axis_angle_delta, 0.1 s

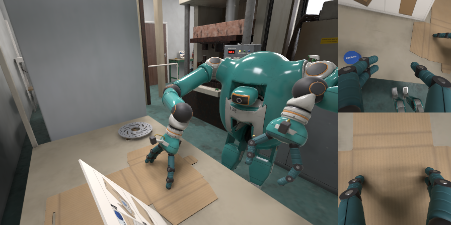R 629 -81 19, 43 -13 -90, -22 -97 3, 126, tips 0 -77 145, 12 74 147, -12 76 146. L 500 224 128, 50 -14 -85, -7 -99 12, 71, tips 0 44 145, 12 -44 147, -12 -44 147. Base. Camera 932 314 447, -63 -68 -37, -72 69 -3

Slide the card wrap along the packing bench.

right position: -2.8 -0.5 -1.2; rotation: -0.22 0.48 0.85 2.1; gripper: 12.3; thumb: 0.0 0.2 0.1; index: 0.0 0.0 0.0; middle: 0.0 -0.2 0.1
left position: 0.1 0.0 0.1; gripper: 7.1; thumb: 0.0 0.0 0.0; index: 0.0 0.0 0.0; middle: 0.0 0.0 0.0
base: 0.0 0.0 0.0
